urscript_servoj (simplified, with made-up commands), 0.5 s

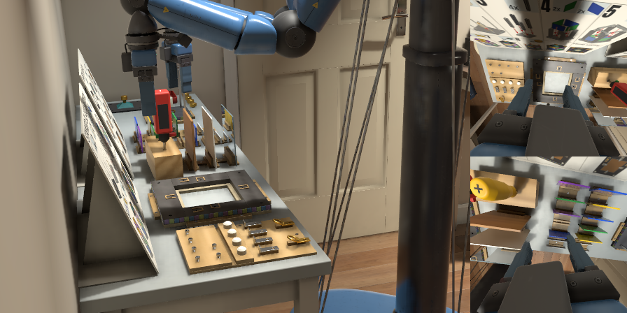R joints 7 12 96 0 -108 -34, 505 -269 193, 0 0 -100, 45 -89 0, 68. L joints -4 26 87 0 -113 5, 578 181 254, 0 0 -100, 2 -100 0, 60. Torso joints 815. Base. Camera 525 1508 585, -9 -94 -33, -99 11 -5
right: servoj([0.1228, 0.2150, 1.6750, -0.0020, -1.8883, -0.5901])
right: rq_move(69)
left: servoj([-0.0675, 0.4496, 1.5204, 0.0002, -1.9709, 0.0901])
left: rq_move(93)
set_torso([0.815])
set_base([0.000, 0.000, 0.0000])

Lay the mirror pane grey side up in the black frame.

right: servoj([-0.0868, -0.0378, 1.9344, -0.0018, -1.8932, -1.3092])
right: rq_move(161)
left: servoj([0.0612, 0.1550, 1.6453, 0.0034, -1.8009, 0.0094])
left: rq_move(185)
set_base([0.000, 0.000, -0.0002])
